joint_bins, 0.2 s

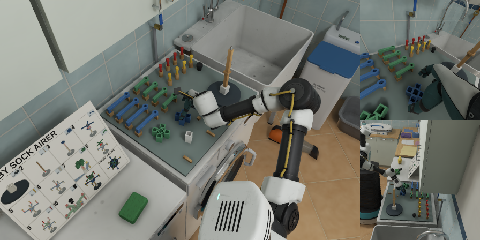R joints -19 122 116 48 -45 140, 558 -438 942, 37 20 -91, 46 -89 -1, 84, tips 15 -3 124, 24 96 126, 6 96 125, -10 40 66, -21 39 60. Torso joints 232. Base. Camera 60 206 1901, 39 -48 -79, -78 -63 0

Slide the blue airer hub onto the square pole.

119 128 127 116 129 139 222 128 128 128 128 128 128 128 128 128 128 128 128 128 128 128 128 128 128 128
